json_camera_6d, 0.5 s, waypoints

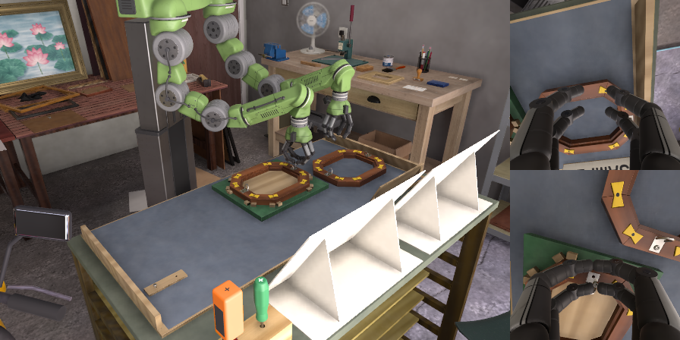R 158 -28 1535, 2 89 46, 85 23 -48, 0, tips 19 -8 130, 18 5 130, -18 10 131, -18 -9 131. L 326 -140 1660, 1 89 46, 88 -23 42, 32, tips 19 24 146, 18 -24 147, -18 -24 147, -18 24 147. Base. Camera 1633, -2 -89 -46
{"right": {"position": [0.158, -0.028, 1.535], "rotation": [0.530, -0.402, 0.746, 0.848, 0.232, -0.477], "gripper": 0.000, "thumb": [0.019, -0.008, 0.130], "index": [0.018, 0.005, 0.130], "middle": [-0.018, 0.010, 0.131], "ring": [-0.018, -0.009, 0.131]}, "left": {"position": [0.326, -0.140, 1.660], "rotation": [-0.475, -0.396, 0.786, 0.880, -0.229, 0.416], "gripper": 0.032, "thumb": [0.019, 0.024, 0.146], "index": [0.018, -0.024, 0.147], "middle": [-0.018, -0.024, 0.147], "ring": [-0.018, 0.024, 0.147]}, "base": [0.000, 0.000, 0.000]}

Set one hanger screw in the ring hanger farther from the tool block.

{"right": {"position": [0.157, -0.026, 1.538], "rotation": [0.540, -0.395, 0.743, 0.841, 0.234, -0.487], "gripper": 0.000, "thumb": [0.019, -0.007, 0.130], "index": [0.018, 0.002, 0.129], "middle": [-0.018, 0.005, 0.128], "ring": [-0.018, -0.005, 0.128]}, "left": {"position": [0.326, -0.140, 1.660], "rotation": [-0.476, -0.397, 0.785, 0.880, -0.231, 0.416], "gripper": 0.033, "thumb": [0.019, 0.025, 0.147], "index": [0.018, -0.025, 0.147], "middle": [-0.018, -0.024, 0.147], "ring": [-0.018, 0.025, 0.147]}, "base": [0.000, 0.000, 0.000]}
